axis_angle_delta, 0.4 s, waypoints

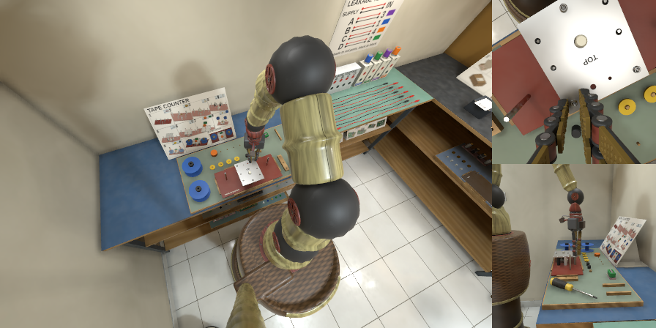R 457 -109 901, 0 0 -100, 54 84 0, 14. Camera 35 159 1728, 43 -23 -87, -47 -88 0

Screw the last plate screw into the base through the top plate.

position: 0.0 0.4 -0.1; rotation: 0.00 0.00 1.00 55.2
